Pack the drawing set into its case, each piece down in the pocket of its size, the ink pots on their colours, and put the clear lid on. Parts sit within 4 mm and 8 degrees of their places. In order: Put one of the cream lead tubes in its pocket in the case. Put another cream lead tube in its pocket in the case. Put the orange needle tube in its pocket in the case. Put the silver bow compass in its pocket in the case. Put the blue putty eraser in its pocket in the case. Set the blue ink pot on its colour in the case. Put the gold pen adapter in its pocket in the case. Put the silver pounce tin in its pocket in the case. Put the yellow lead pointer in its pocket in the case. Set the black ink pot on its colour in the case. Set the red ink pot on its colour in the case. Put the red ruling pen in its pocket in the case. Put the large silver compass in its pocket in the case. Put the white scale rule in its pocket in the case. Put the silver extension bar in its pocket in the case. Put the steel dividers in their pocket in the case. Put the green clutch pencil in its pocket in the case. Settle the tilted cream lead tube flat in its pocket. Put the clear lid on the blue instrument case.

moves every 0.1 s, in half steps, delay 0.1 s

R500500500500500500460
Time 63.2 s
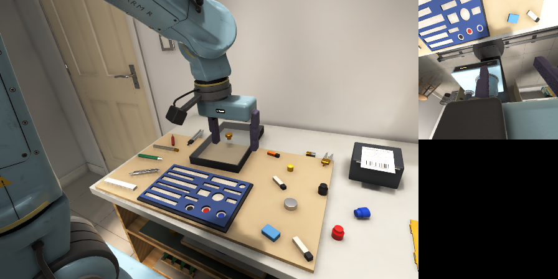C529 R496559356499600500586501448072e446470305

R504522498500498500460
R507554495500494500460
R524582486500484500460
R545594473500472500469
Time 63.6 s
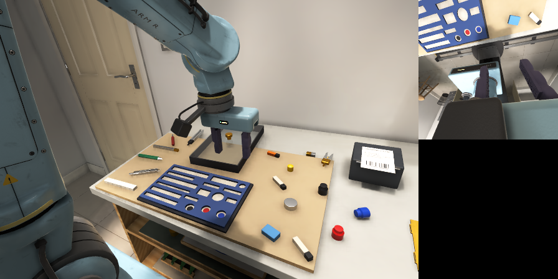C529 R497567356499600500587501451043e448470308

R569602457500456500500
R588602445500442500500
R598604438499436498500
R602604437499434498500
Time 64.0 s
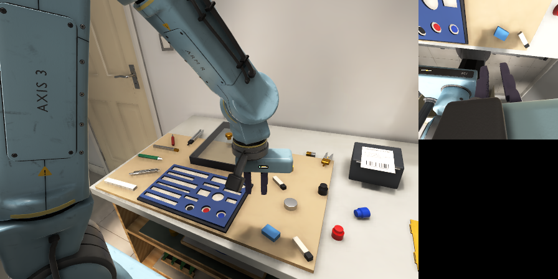C529 R513589346498600500599502485019e466474318

R591594441500440500500
R575582452502450499500
R552556468501466497500
R529532482499480498500
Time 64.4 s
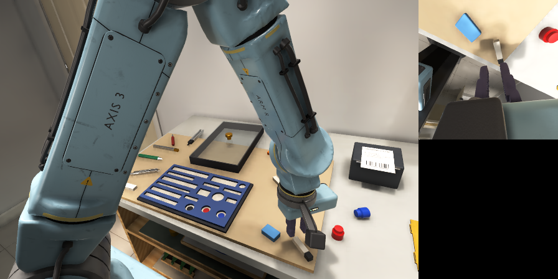C529 R531609335498600500597501525019e492486319

R512512493
hold
hold
hold
hold
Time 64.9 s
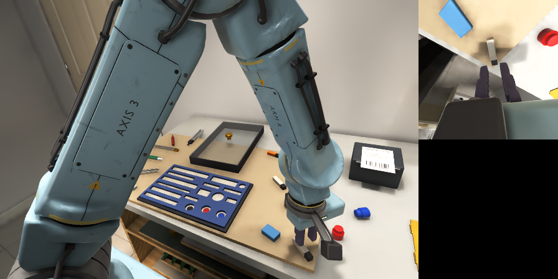C529 R534611333499600500595501530019e497489318

R500508504
R501516508
R502524510
R501530508
R500528506
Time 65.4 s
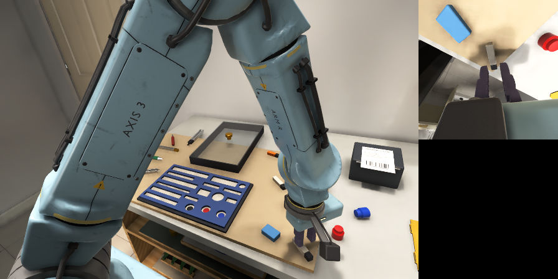C529 R534614335499600500595501530019e500491320

R499524503
R498516501
R500510500
R500504500
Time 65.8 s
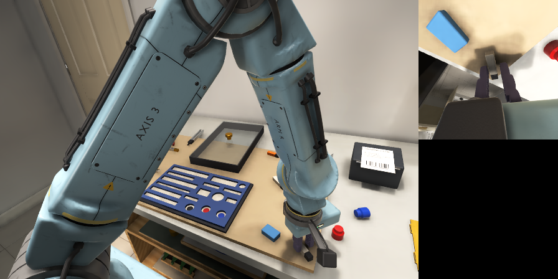C529 R534619336499600500595501530019e503494322

hold
R500500500502502499480
hold
R500500500500500500500
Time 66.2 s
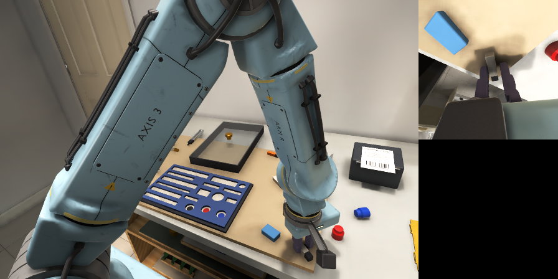C529 R534620336499600500595501530018e504494322

hold
hold
hold
hold
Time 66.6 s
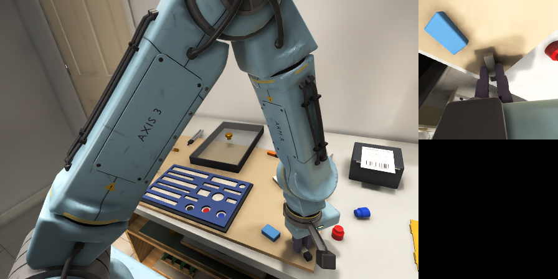C529 R534620336499600500595501530011e504494322

hold
R500494500
R499488503
R490476513500496500500
R478468526500490500500
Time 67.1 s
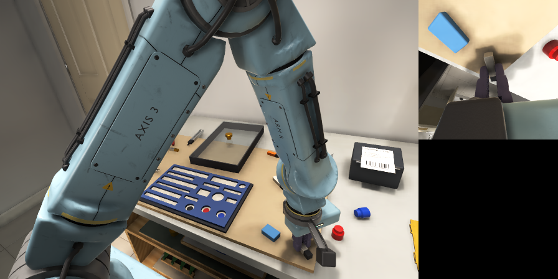C529 R533618336499600500595500530011e503494322

R461470546500482500500
R445480566500476500500
R432492582500470500500
R426498589500468500500
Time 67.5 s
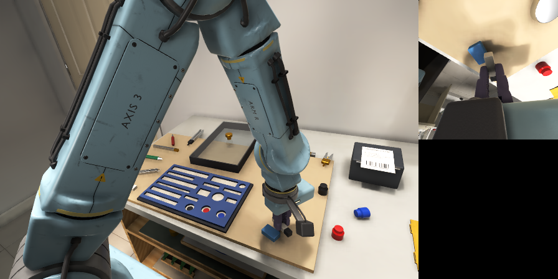C529 R524613348500600500590500544011e495489326

R423500592500466500500
R424500594500466500500
R425500591500466500500
R425500591500466500500
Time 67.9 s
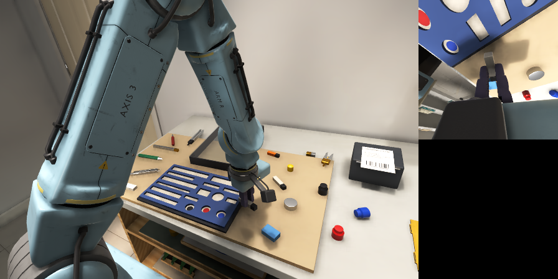C529 R507613367500600500575500566011e486488338

R423502592501466502500
R426502589501468502500
R440506574500474500500
R452508556502478499500
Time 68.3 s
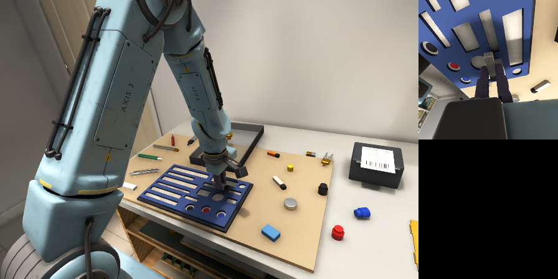C529 R491613387499600500557501582011e478490349

R469510536502486499500
R485508517500494500500
R496504506
hold
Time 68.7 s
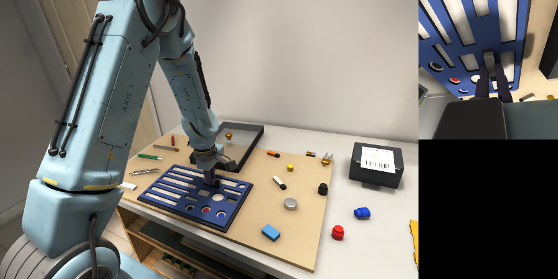C529 R485615393500600500550500587011e474492355

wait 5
R499500498
R497502497501500502500
R496506495501502502500
R498510496
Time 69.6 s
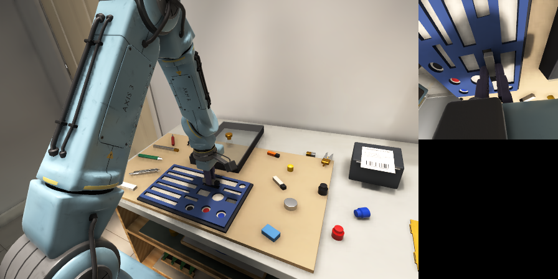C529 R485615393499600500550500587011e475492355

R500512500
R500512500
R500508500
R500506500
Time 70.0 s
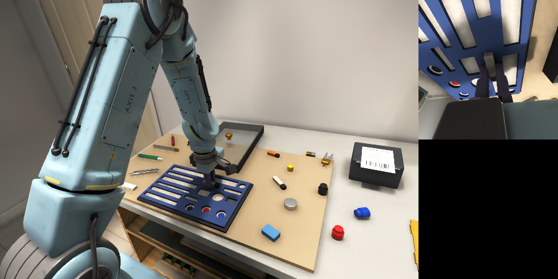C529 R484617393499600500550500586011e475494356

R500504500
hold
hold
R500500500500500500510
R500500500500500500503
